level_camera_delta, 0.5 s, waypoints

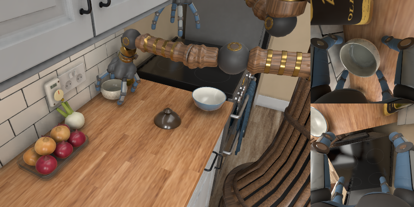R 100 394 1236, -2 100 -3, -10 3 99, 195, tips 0 -110 179, 109 0 179, 0 109 179, -109 0 179. L -189 637 1051, -33 93 16, 90 26 35, 152, tips 0 86 179, 86 0 179, 0 -85 179, -86 0 179. Camera 1588, 0 57 82, 100 0 0

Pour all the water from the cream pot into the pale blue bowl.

R499500500500500500500 L499502501500500501471t500487500i484500500m500517500r517500500
